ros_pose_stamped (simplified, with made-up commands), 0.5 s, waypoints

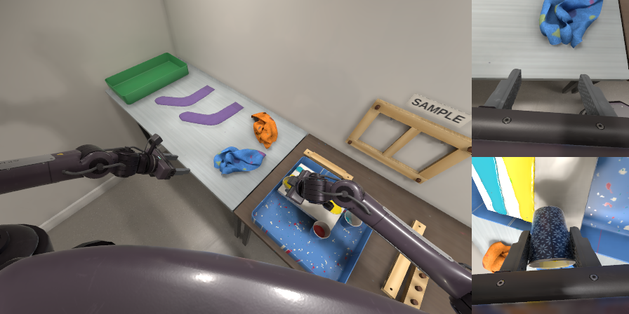R 490 -140 99, 48 12 -87, -82 42 -39, 48. L 458 292 172, 54 -40 -75, -59 -80 0, 72. Base. Camera 125 15 766, 56 11 -82, 19 -98 0
right_pose: {position: {x: 0.4905, y: -0.1395, z: 0.0991}, orientation: {x: -0.530, y: 0.807, z: -0.084, w: 0.244}}
right_gripper: {position: 0.0476}
left_pose: {position: {x: 0.4582, y: 0.2921, z: 0.1716}, orientation: {x: 0.887, y: -0.293, z: 0.339, w: 0.111}}
left_gripper: {position: 0.0715}
base: {forward: 0.0000, left: 0.0000, turn_left: 0.000}

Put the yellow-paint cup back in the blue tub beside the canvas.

right_pose: {position: {x: 0.4412, y: -0.1250, z: 0.0920}, orientation: {x: -0.099, y: 0.937, z: -0.042, w: 0.333}}
right_gripper: {position: 0.0433}
left_pose: {position: {x: 0.4580, y: 0.2916, z: 0.1714}, orientation: {x: 0.888, y: -0.293, z: 0.338, w: 0.109}}
base: {forward: -0.0001, left: -0.0004, turn_left: 0.000}
